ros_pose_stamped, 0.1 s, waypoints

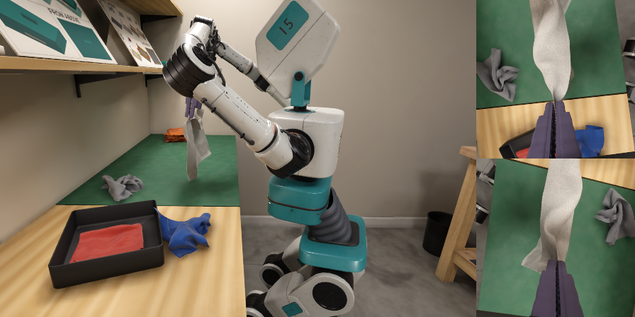R 497 -70 316, 13 19 -97, 89 41 20, 2. L 404 137 316, 23 -3 -97, -89 -40 -20, 3. Base. Camera -83 875 443, 37 -88 -31, -92 -39 2
right_pose: {position: {x: 0.4970, y: -0.0699, z: 0.3162}, orientation: {x: 0.532, y: 0.839, z: 0.116, w: 0.003}}
right_gripper: {position: 0.0017}
left_pose: {position: {x: 0.4036, y: 0.1373, z: 0.3159}, orientation: {x: -0.830, y: 0.545, z: -0.105, w: 0.052}}
left_gripper: {position: 0.0030}
base: {forward: 0.0000, left: 0.0000, turn_left: 0.000}

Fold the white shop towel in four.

right_pose: {position: {x: 0.4971, y: -0.0695, z: 0.3157}, orientation: {x: 0.532, y: 0.839, z: 0.114, w: 0.003}}
right_gripper: {position: 0.0000}
left_pose: {position: {x: 0.4036, y: 0.1376, z: 0.3154}, orientation: {x: -0.829, y: 0.546, z: -0.105, w: 0.052}}
left_gripper: {position: 0.0060}
